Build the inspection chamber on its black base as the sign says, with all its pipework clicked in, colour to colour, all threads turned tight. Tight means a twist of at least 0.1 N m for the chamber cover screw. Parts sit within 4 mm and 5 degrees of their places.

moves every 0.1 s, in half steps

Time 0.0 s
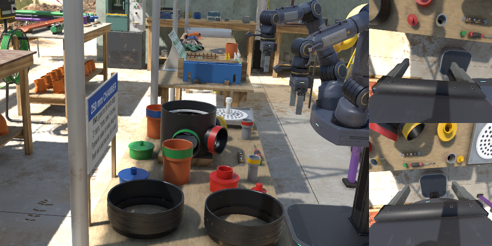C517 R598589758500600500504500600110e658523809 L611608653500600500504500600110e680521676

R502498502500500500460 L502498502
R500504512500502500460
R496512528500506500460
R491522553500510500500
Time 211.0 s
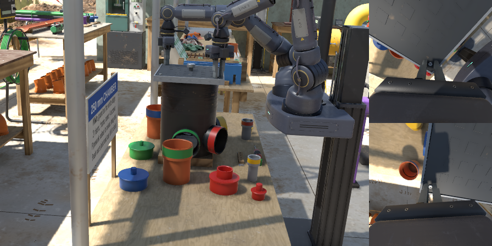C517 R484589757500600500521500402010e562528754 L539589694500600500589500546017e601494663

hold
hold
hold
hold
hold
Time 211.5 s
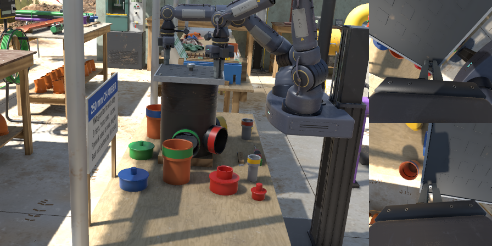C517 R484589757500600500521500402010e562528754 L539588694500600500589500546009e601494663

L502500502500522500500
L502500500500560500500
L502500500500590500500e493502493
L502500500500602500500
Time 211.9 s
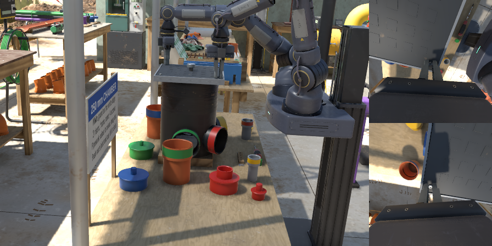C517 R484589757500600500521500402010e562528754 L539588694500600500600500504009e601494662

L502500500500604500500
L502500500500604500500
L502500500500604500500
L502500500500606500500
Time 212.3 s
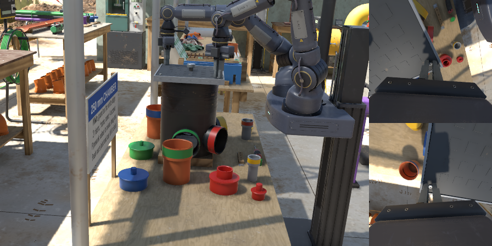C517 R484589757500600500521500402010e562528754 L539588694500600500576500435009e599495658

L502500500500602500500
L502500500500604500500
L502500500500604500500
L502500500500606498500e491504495
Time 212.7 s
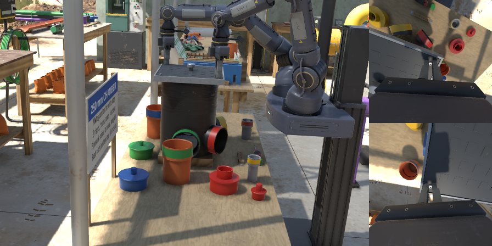C517 R484589757500600500521500402010e562528754 L539588694500600500514500401009e598496655

L502500500500580498500
L502500500500544500500
hold
hold
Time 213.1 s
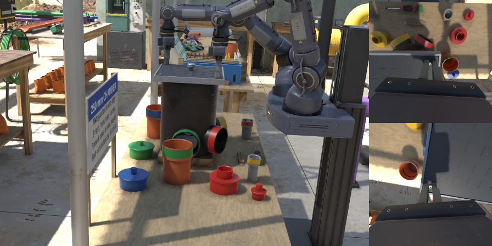C517 R484589757500600500521500402010e562527754 L539588694500600500486500401009e598496654

R502502500500500500510 L502500500500502500510
R502502500500500500509 L502500500500500500509
L502500500500500500500
hold
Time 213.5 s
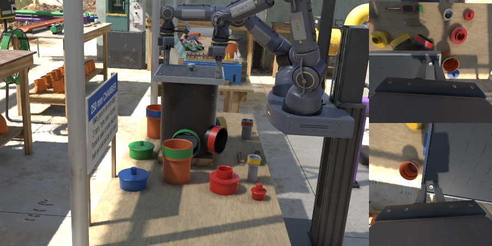C517 R484589757500600500521500402019e562528754 L539589694500600500486500401018e597496654

L502500500
hold
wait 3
L502482500
R504502499500492500500 L500466500500498500500
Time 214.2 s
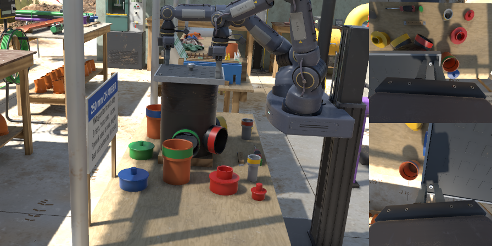C517 R484589757500600500521500402019e562528754 L539588694500600500486500401018e598496654

R504500499500464500500 L494462501500492500500
R504500499500432500500 L486474502498486500500
R502498500500414500500 L473486502498476502500
R504498503500410500500 L459494504497466504500
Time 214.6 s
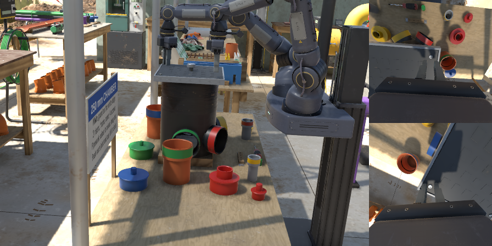C517 R484589756500600500550500413019e562527755 L536582694500600500493500400018e597496655

R502498502500410500500 L447498505495454503500
R502498500500412500500 L437500505495446503500
R502498500500412500500 L428500506495438503500
R504498501500412500500 L426500506495436503500
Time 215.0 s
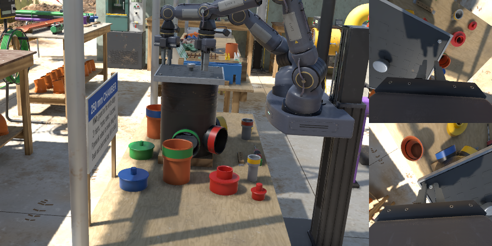C517 R484589757500600500594500467019e562526758 L522582695499600496532497405018e589499662

R504498501500414500500 L428498506495436505500
R502498500500412500500 L430498506495436505500
R502498500500410500500 L432498507497436506500
R502498500500412500500 L439500506497438504500e453534548
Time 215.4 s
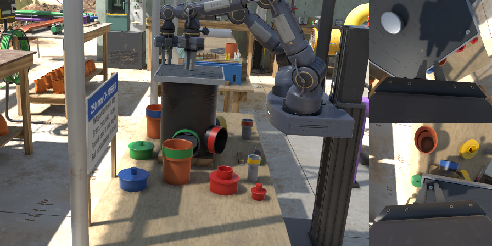C517 R483588757500600500596500528019e562526760 L507582697499600493571496429018e579504671

R504498501500412500500 L443500502497436504500
R504502501500412500500 L447500505497436504500
R504502501500412500500 L451500503499436504500
R502502498500418500500 L455500502501436504500
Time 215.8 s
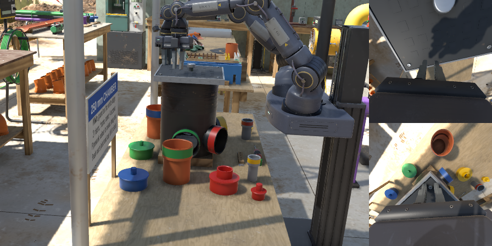C517 R484589757500600500562500579019e562525763 L496582698501600491595496468018e570512679

R502502500500446500500 L461502503501436504500
R502502500500478500500 L465502501501436504500
L471502502503436505500
L474500500505436505500
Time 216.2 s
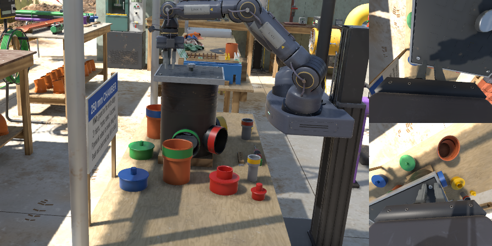C517 R484589757500600500541500591019e562525764 L489582698502600493600499507018e563519683

R502502500 L478500501505436505500
L480502501503436505500
L482502501504438503500
L482502499506442503500
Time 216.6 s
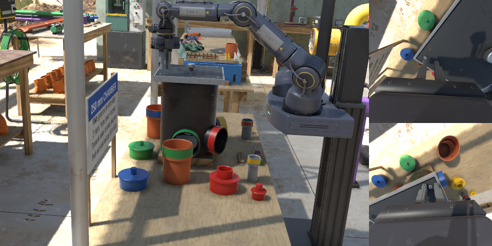C517 R484589757500600500541500591019e562525764 L483583698501600497584500555018e560524684

L484500498503450505500
L488500500503460505500
L492500503502472502500
L496504499502482500500
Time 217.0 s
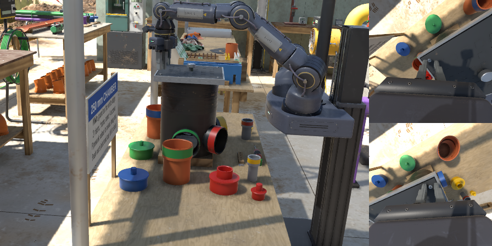C517 R484589757500600500541500591019e562525764 L480583698500600500564500577018e558526684

L500514500
L502522498
L504516501
L504506499
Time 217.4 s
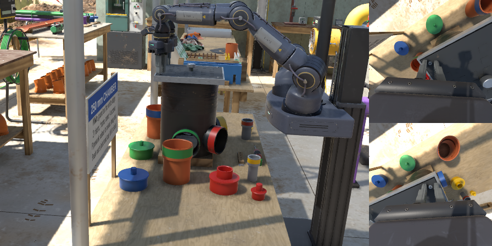C517 R484589757500600500541500591019e562525764 L480587698500600500561500579018e557527684

hold
hold
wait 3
L502502498
L502506498
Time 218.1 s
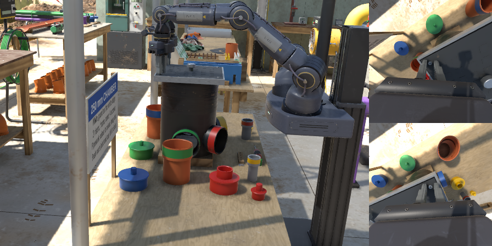C517 R484589757500600500541500591019e562525764 L480587698500600500561500579018e557526684

L503508496
L503508496
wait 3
R502504500
hold
hold
R502504500500502500482 L504500501500500500482
hold
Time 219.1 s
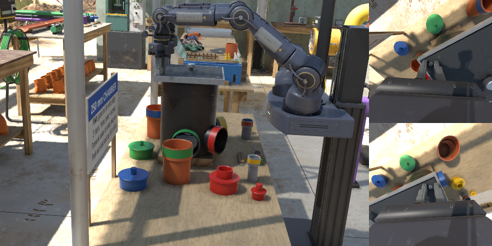C517 R484589757500600500541500591019e562525764 L480589697500600500561500579018e557526684

hold
hold
hold
hold
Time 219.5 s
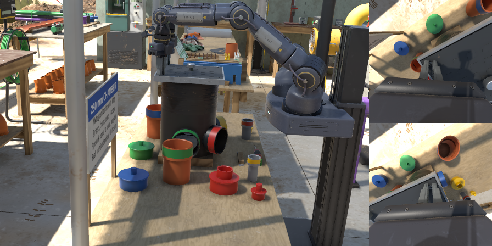C517 R484589757500600500541500591009e562525764 L480589698500600500561500579009e557526684

R502504500500522500500 L502500498500520500500
R502504500500560500500 L502500498500558500500
R502504500500590500500 L502500498500590500500e494506497
R504504501500602500500 L502500500500602500500
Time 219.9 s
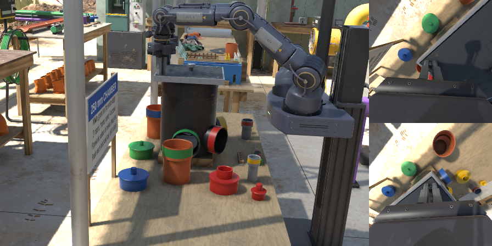C517 R484589757500600500568500573010e562526762 L480589697500600500584500554010e557526683

R504504501500606500500 L502500500498604500500
R502504498500604500500 L502500500500602500500
R502504498500604500500 L502500500500600500500
R502504498500606500500 L502500500500604500500
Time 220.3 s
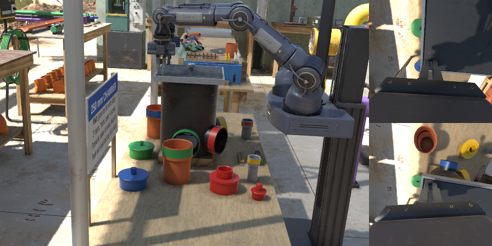C517 R484589757500600500598500519010e562526760 L480589697500600500600500495009e557526681

R502504500500606500500 L502500498500604500500
R500504500500602500500 L502500498500602500500
R500504500500602500500 L504500499500600500500
R500504500500604500500 L504500499500600500500
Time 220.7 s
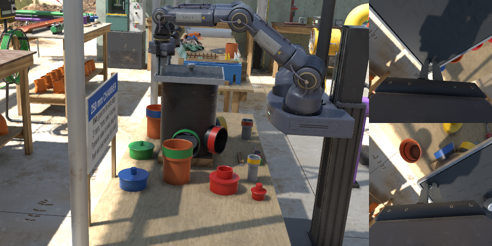C517 R484589757500600500582500443010e562526757 L480589698499600500566501424010e556527678

R502504502502606500500e497510479 L504500499498604498500
R502504502502606500500 L502500498498604500500
R502504502500582500500 L502500498500580500500
R502504502500546500500 L502500498500542500500
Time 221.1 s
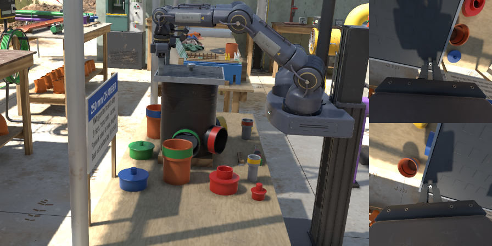C517 R484589757500600500529500404010e562527754 L480589698499600500504500400010e556527676

hold
hold
hold
R504504503500502500510 L502500498500500500510
R504504503500502500509 L502500498500500500509
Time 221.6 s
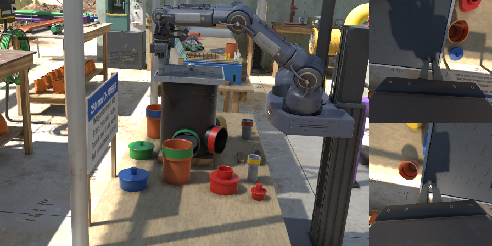C517 R483589757500600500523500403009e562527754 L480589698500600500498500400009e555527675

hold
hold
hold
hold
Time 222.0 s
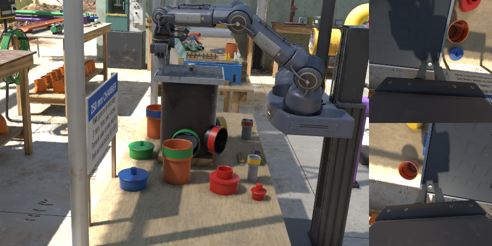C517 R484589757500600500523500403018e562527754 L480589697500600500498500400018e555527675

hold
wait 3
R504488503500500500540 L504482501
R503470505502500500540 L510462501498498500500
R501452510502498500540 L528450504498492498500
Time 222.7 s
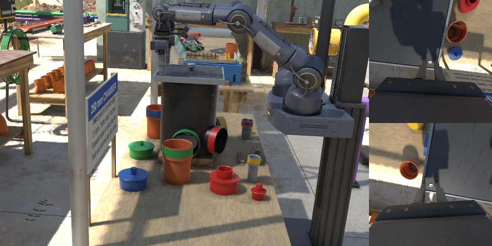C517 R484585757500600501523500403033e562527754 L481584698500600500499500400018e556527676

R501448518502492500540 L550452505497486495500
R499468538502482502528 L578456507493480491500
R497492554502474502500 L602460510491478491500e563432497
R493518578504466503500 L617458504e583420481
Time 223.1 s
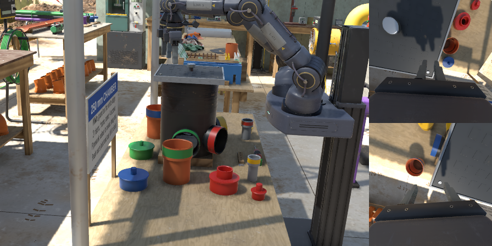C517 R482580766499600502536502407068e562527759 L497576699505600496513495401018e565515675

R489534591505456505500 L622456495500498498500e596418463
R487554595505448505500 L619456486504510503500
R484572589504442503500 L609460483505516507500
R480596572502440500500 L595466483505518507500
